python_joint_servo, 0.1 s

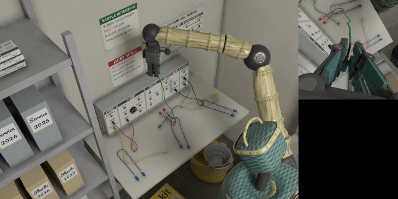R joints 147 18 52 71 -37 -97 7, 751 -82 534, 1 1 -100, -52 86 0, 13. Torso joints 577. Base. Camera -166 687 1539, 56 -44 -71, -67 -74 -7
arm.servo_j([2.566, 0.317, 0.905, 1.246, -0.637, -1.689, 0.120])
arm.gripper.move(0.013)
torso.move(0.577)
base.move(0.000, 0.000, 0.000)

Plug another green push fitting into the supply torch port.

arm.servo_j([2.561, 0.331, 0.892, 1.295, -0.643, -1.647, 0.131])
arm.gripper.move(0.000)
